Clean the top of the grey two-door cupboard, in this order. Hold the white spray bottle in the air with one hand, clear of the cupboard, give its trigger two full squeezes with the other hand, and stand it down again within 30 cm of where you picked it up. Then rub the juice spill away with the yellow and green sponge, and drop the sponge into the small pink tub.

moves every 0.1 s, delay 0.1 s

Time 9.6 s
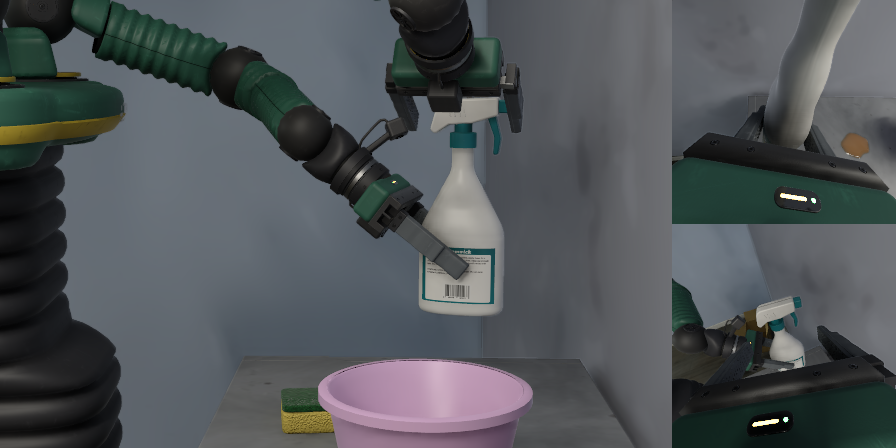C508 R539518572524550583596500472110e457444536 L543564590576560475468500405057e464506679

L498495501
hold
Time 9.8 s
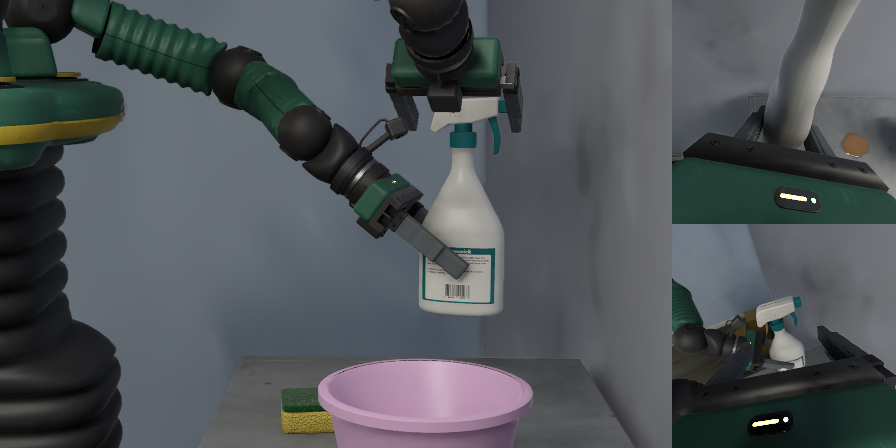C508 R539518572524550583596500472110e457444536 L543564590576560475468500405057e464506679

hold
hold
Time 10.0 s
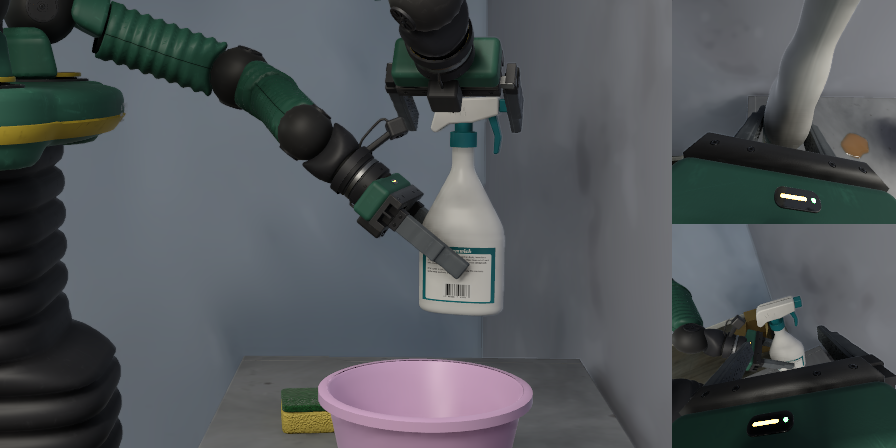C508 R539518572524550583596500472110e457444536 L543564590576560475468500405057e464506679

R499501507500500499484 L498496502
R501505514
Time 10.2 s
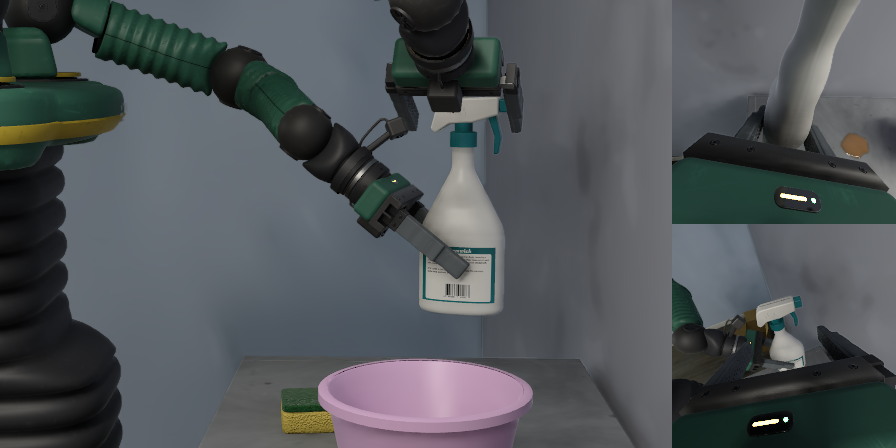C508 R539518573524550583596500472107e457444537 L543564590576560475468500405057e464506679

R503511524499501500500
R505516532499502500500
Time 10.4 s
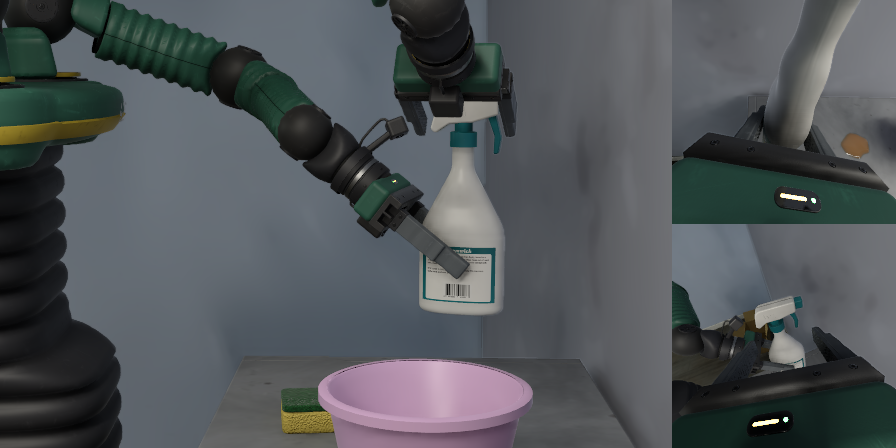C508 R540521577525550583596500472094e458445538 L543564590576560475468500405057e464506679

R507519536
R507519535
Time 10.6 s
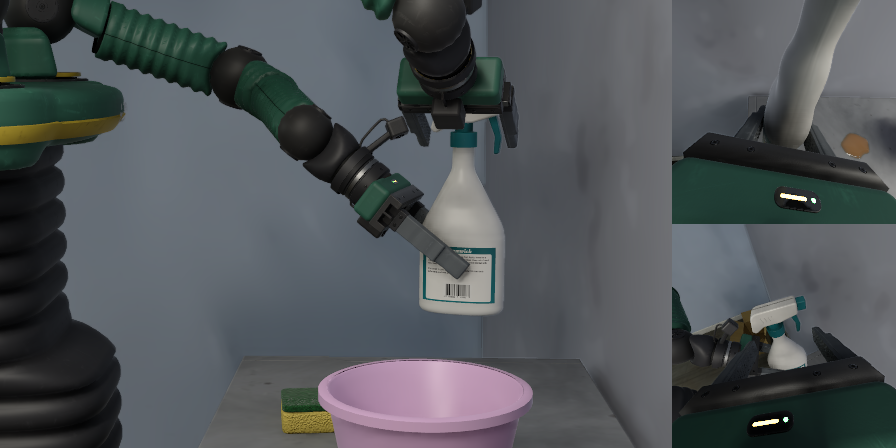C508 R542525585525550583596500471094e461446541 L543564590576560475468500405057e464506679

R506515529500501500500
R504511523500501500483
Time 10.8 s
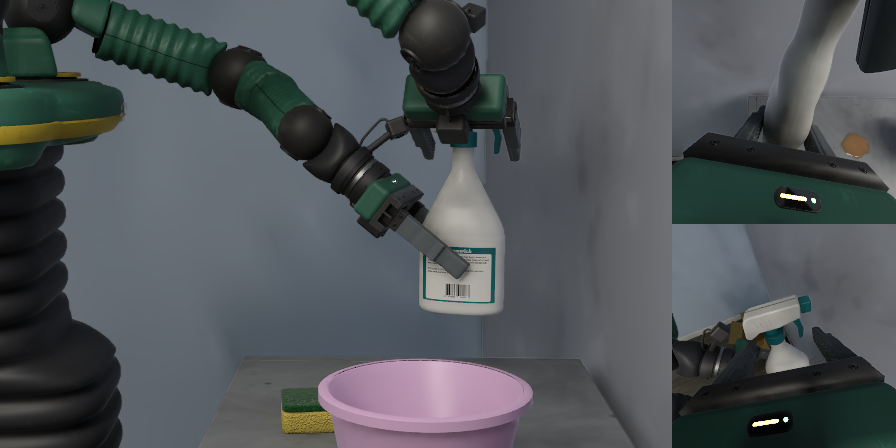C508 R544529590525550583596500471094e462448542 L543564590576560475468500405057e464506679

R502506516
R500503510500501499460
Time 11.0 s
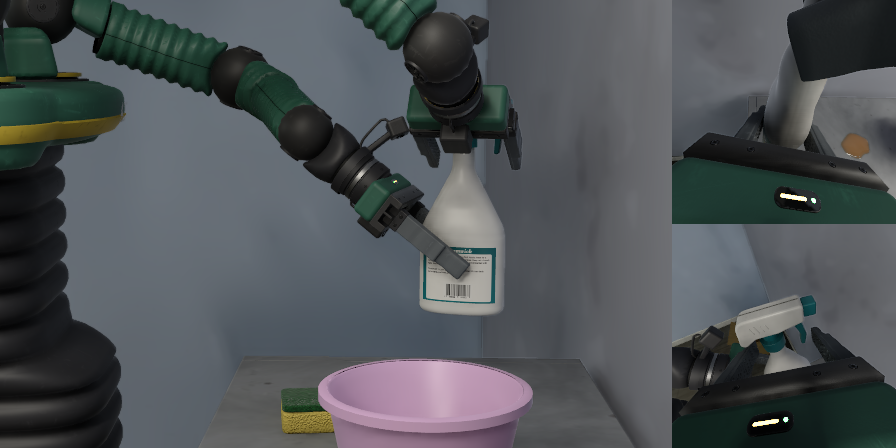C508 R546532595526550583595500470077e464451545 L543564590576560475468500405057e464506679

R497500505500500499460
R494499503500500500469
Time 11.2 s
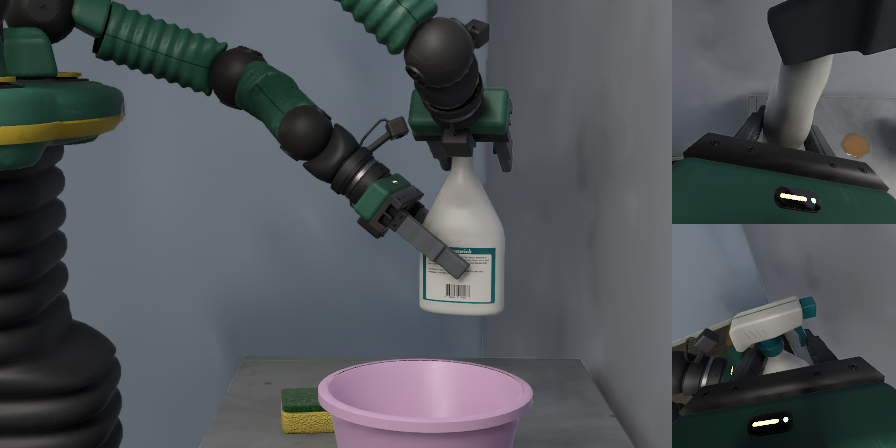C508 R545532596526550583595501470055e464451545 L544564590576560475469500405057e464506679

R495498501 L496495500
R495498502
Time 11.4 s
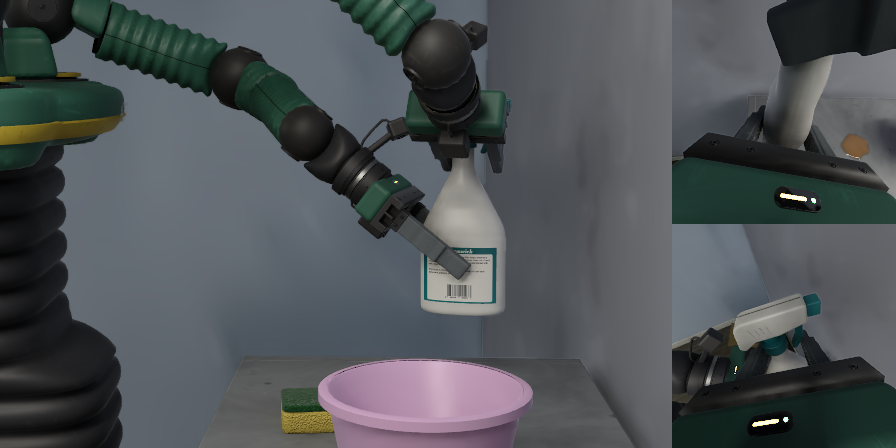C508 R545532596526550583595501470052e464450545 L544564590576560474468500405057e464506679

hold
R497498502499500499500
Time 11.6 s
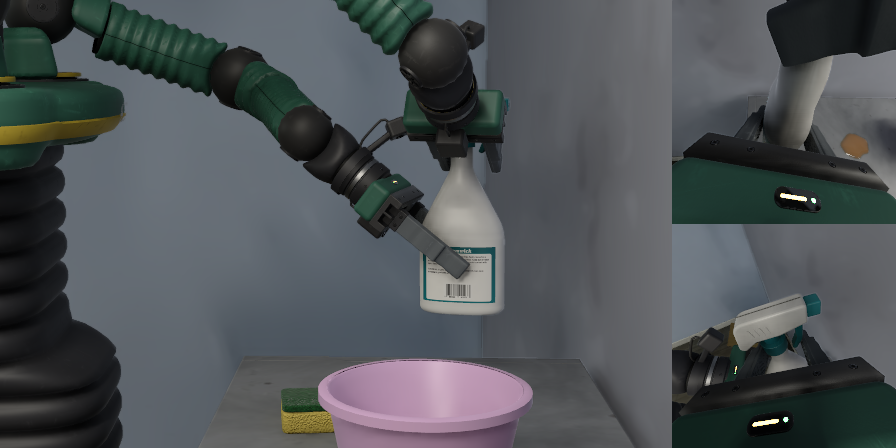C508 R544532596526550583595500470051e463450545 L543564590576560474468500405057e464506679

hold
hold
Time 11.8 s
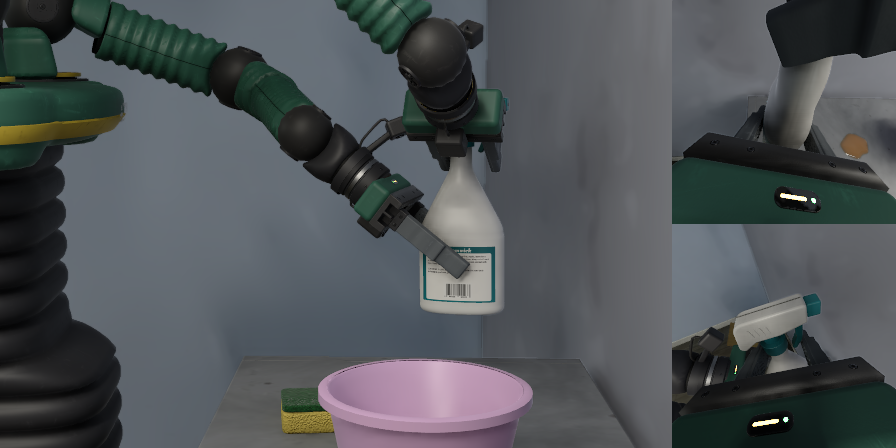C508 R544532596526550583595500470051e463449545 L543564590576560474468499405057e464506679

R497499501
hold
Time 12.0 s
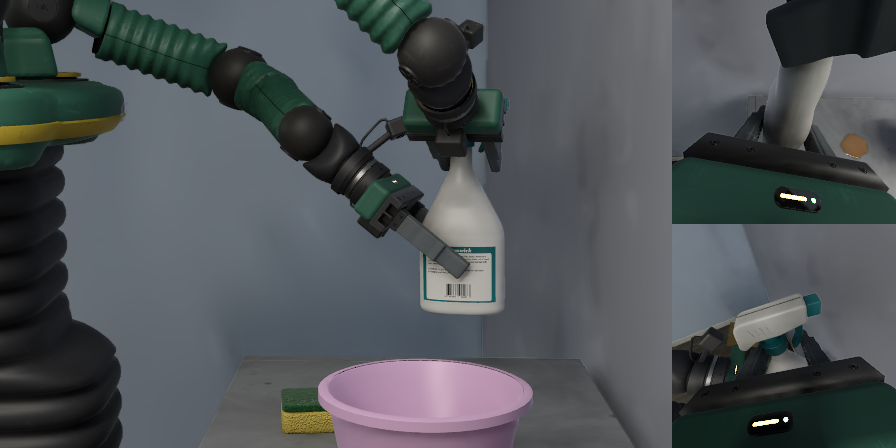C508 R544532596526550583595500470051e463449545 L543564590576560474468499405057e464506679

hold
R498498501500500500518
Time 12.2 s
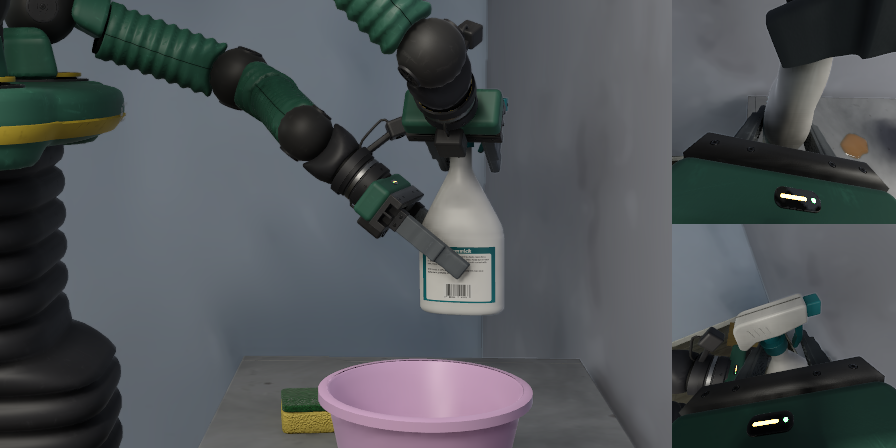C508 R544532596526550583595500470051e463449545 L543564590576560474468499405057e464506679

R500498501
R501498501
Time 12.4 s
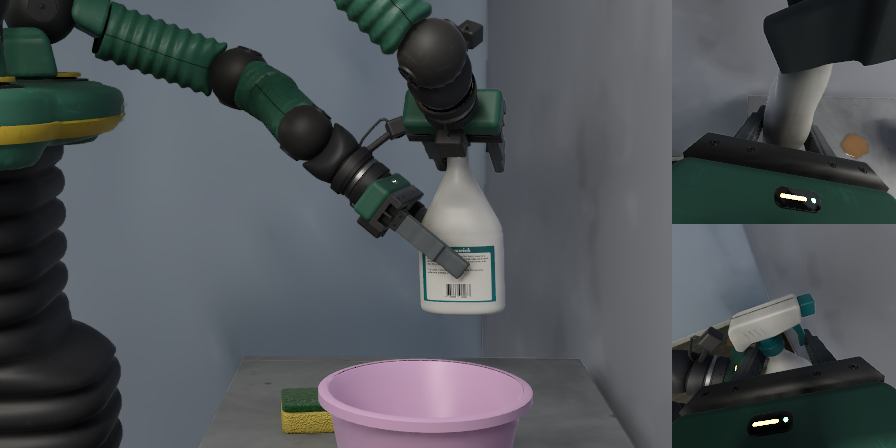C508 R544532596526550583595500470070e463450545 L543564590576560474468500405057e464506679

R501498500
R500498500499500499506
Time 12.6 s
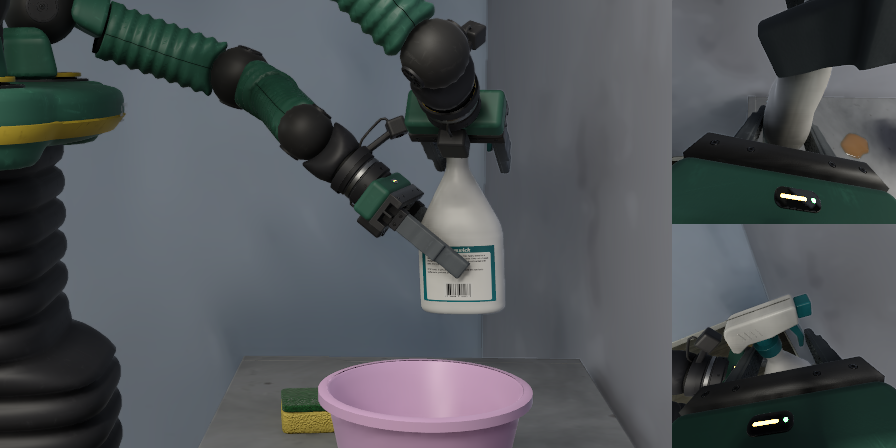C508 R545532596526550583595500470069e464450545 L543564590576560475468500405057e464505679

hold
hold
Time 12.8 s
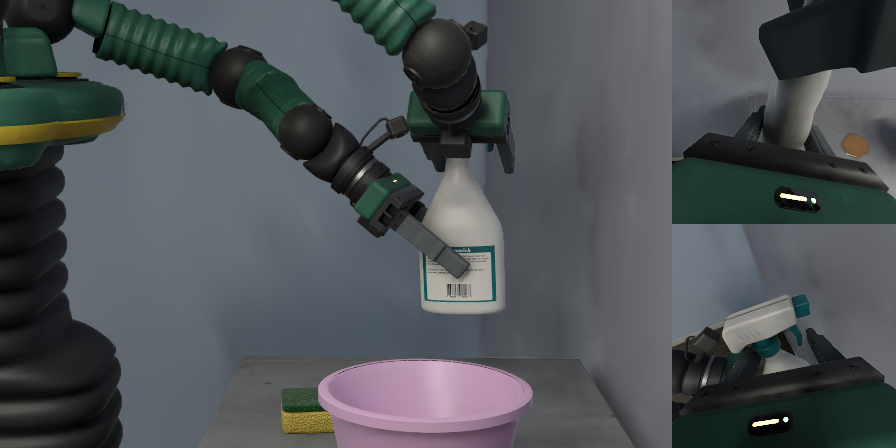C508 R545532595526550582595499470075e464451545 L543564590576560475468500405057e464505679

R498497502500500500500
R497497502500500500460
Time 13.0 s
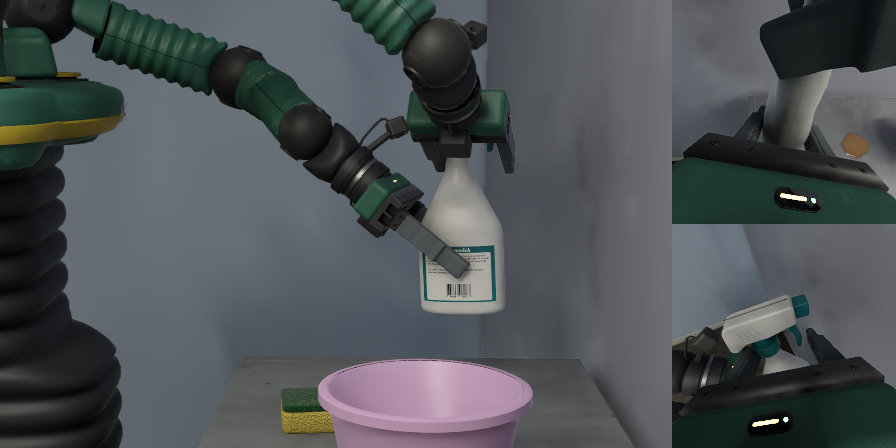C508 R546532596526550582595499470075e464451545 L543564590576560475468500405057e464506679

R495498502500500500460
R494498502500500500460
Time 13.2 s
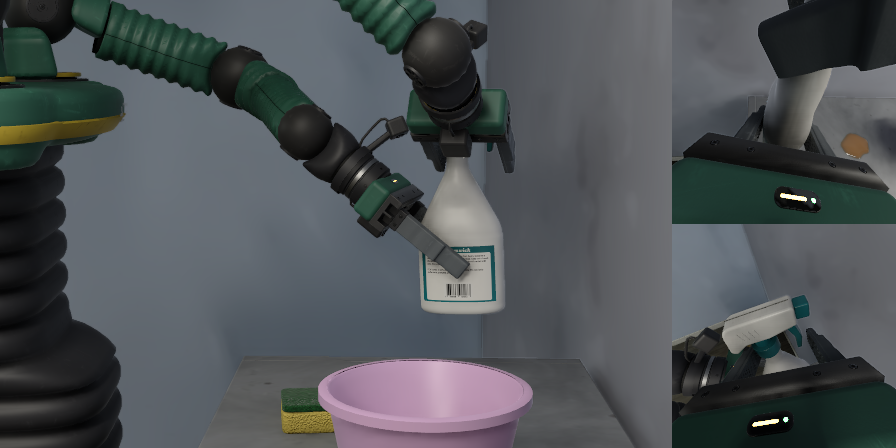C508 R545532596526550582595500470062e464450545 L543564590575561475468500405057e464505679

R494497502500500500471
hold
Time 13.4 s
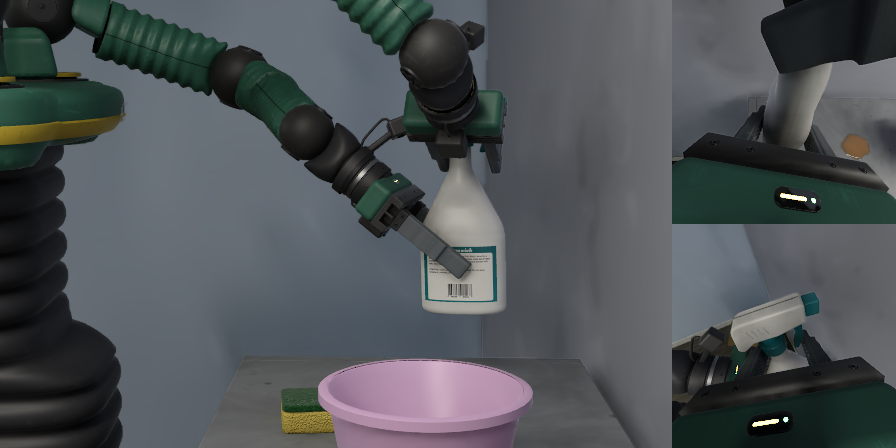C508 R544532596525550583595501470051e463450545 L544564590575560475468500405057e464505678

R498497501499500498490
R498497501499500498490
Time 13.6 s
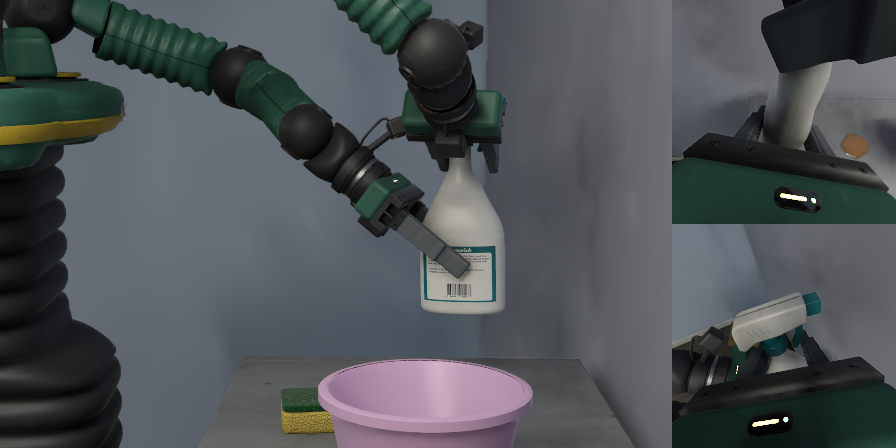C508 R544532596525550583595501470051e463450545 L544564590576560475468500405057e464505679

R498498501500500499490
hold
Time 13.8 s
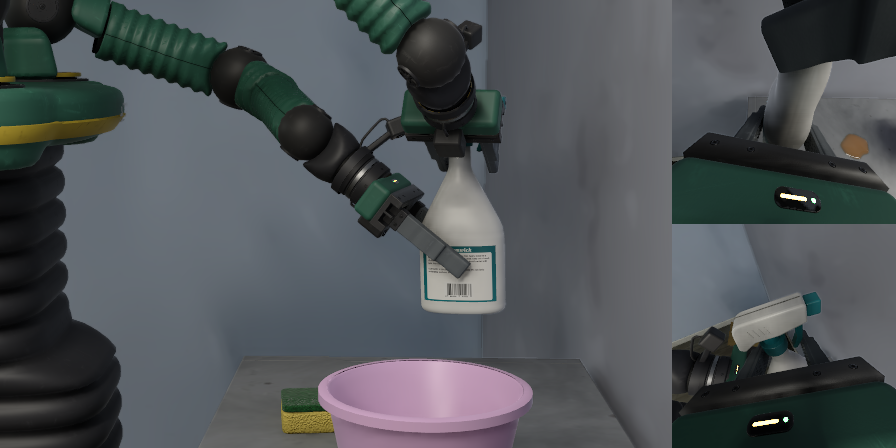C508 R544532596526550583595501470051e463450545 L543564590576560475468500405057e464506679

R499497500
hold
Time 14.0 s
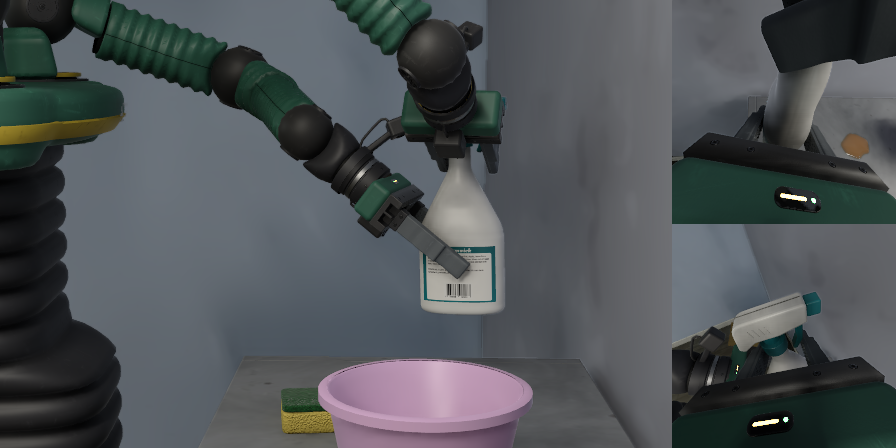C508 R544532596525550583595501470051e463450545 L544564590576560475468500405057e464505679

hold
hold
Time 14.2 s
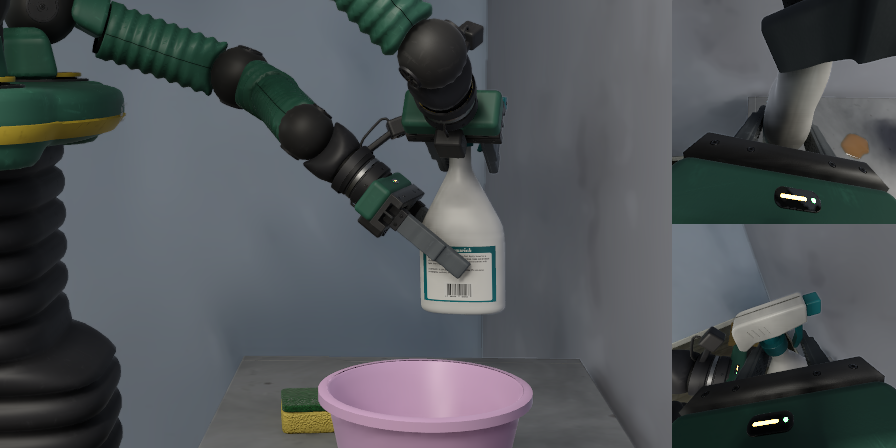C508 R544532596525550583595501470051e463450545 L544564590576560475468500405057e464505678

hold
R500498501499500499538
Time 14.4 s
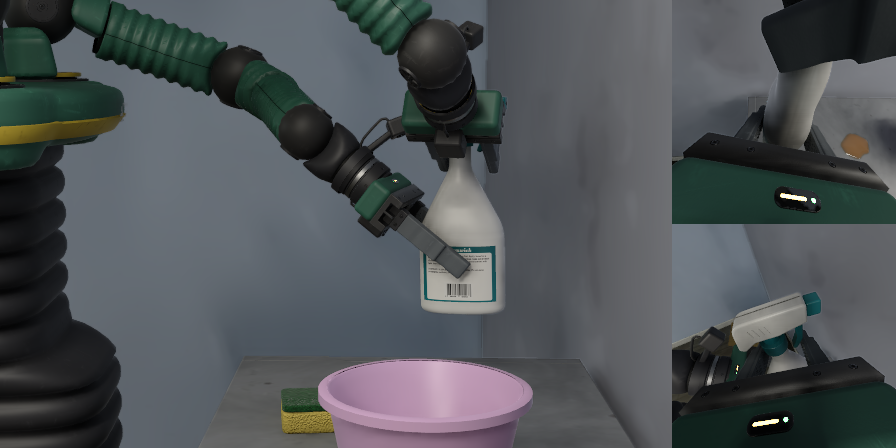C508 R544532596525550583595501470051e463450545 L544564590576560475468500405057e464505678

R501498500
R502498499
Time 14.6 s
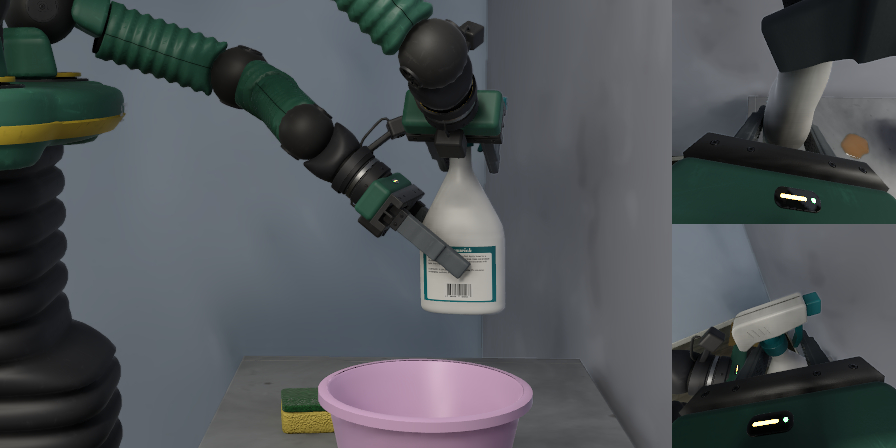C508 R544532596526550583595501470060e463450545 L543564590575560475468500405057e464505679

R500498501500500499533
R499498501
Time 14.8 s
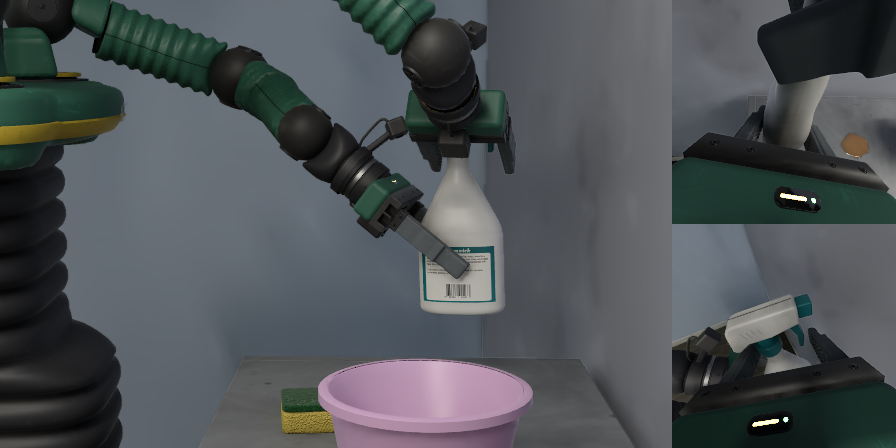C508 R545532596526550583595500470095e464451545 L543564590576560475468500405057e464506679

hold
R498498501
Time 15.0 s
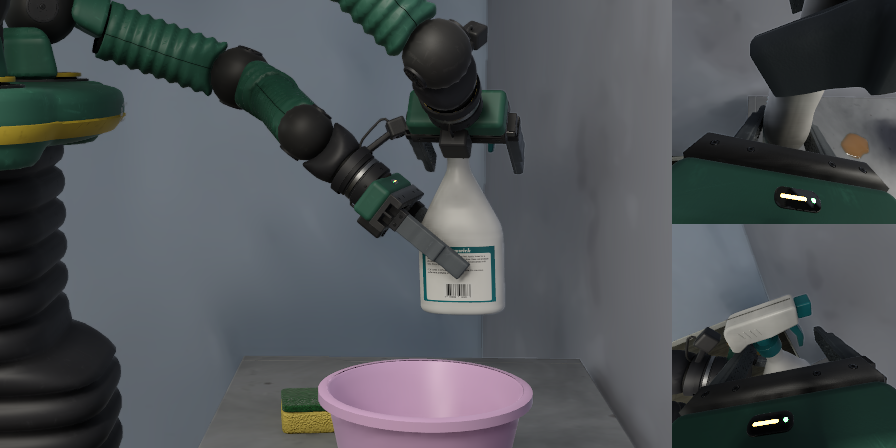C508 R545532596526550583595500470100e464451545 L543564590576560475468500405057e464506679

R498497501
R496495496
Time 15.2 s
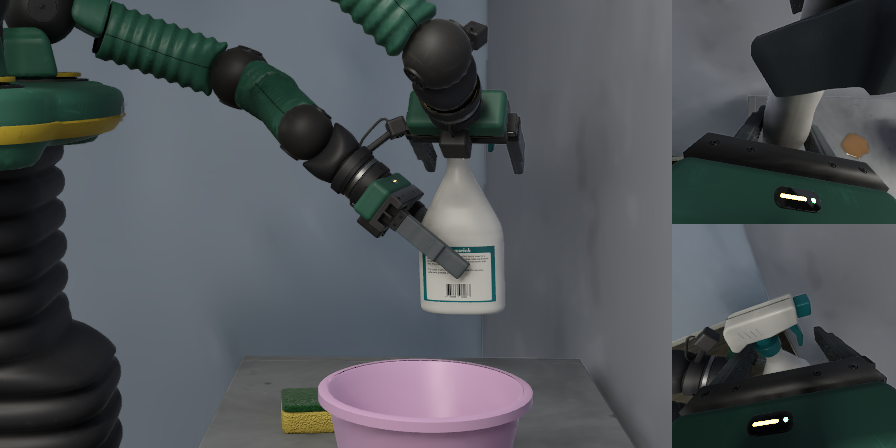C508 R545532596526550583595500470100e464451545 L543564590576560475468500405057e464506679

R494491490
R490484479
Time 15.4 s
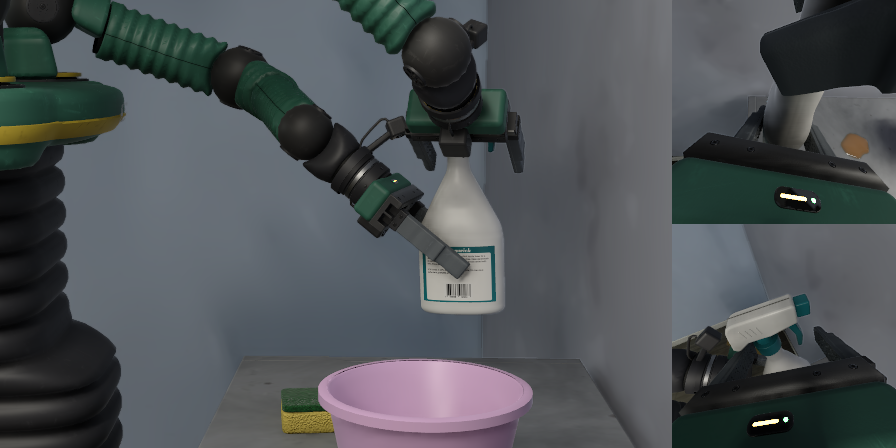C508 R545531593526550583595500470100e463450544 L543564590576560475468500405057e464506679

R487478469 L498496501
R484479463500502500500 L502500501
